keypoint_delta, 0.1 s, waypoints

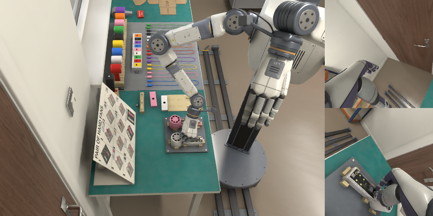R 146 1288 766, -34 94 -2, 5 0 -100, 0, tips 15 37 124, 16 55 126, 6 44 72, -10 40 65, -21 39 58. L 243 584 453, 0 100 0, 41 0 91, 96, tips 15 12 123, 21 -106 124, 4 -106 125, -13 -107 122, -28 -104 102. Base. Camera 1342, 2 80 60, 100 -2 0

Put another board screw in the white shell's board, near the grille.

R500498500500500501500500501t500503499i500498499m500500500r500500500l500501501 L500500500 B500500500
